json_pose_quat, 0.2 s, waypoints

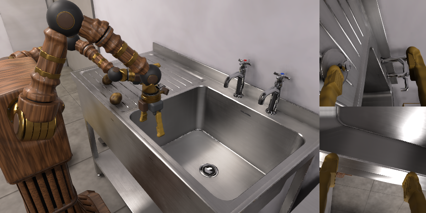R 398 -336 334, 0 0 -100, 0 -100 0, 100. L 648 -18 349, 93 -33 -17, 16 -6 98, 98. Camera -10 -939 889, 50 68 -54, 80 -60 0
{"right": {"position": [0.398, -0.336, 0.334], "rotation": [0.001, -1.000, 0.000, 0.001], "gripper": 0.100}, "left": {"position": [0.648, -0.018, 0.349], "rotation": [0.524, 0.626, 0.442, 0.372], "gripper": 0.098}}

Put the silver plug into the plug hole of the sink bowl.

{"right": {"position": [0.408, -0.325, 0.336], "rotation": [0.006, -1.000, -0.017, -0.007], "gripper": 0.096}, "left": {"position": [0.640, -0.017, 0.363], "rotation": [0.508, 0.655, 0.423, 0.366], "gripper": 0.100}}
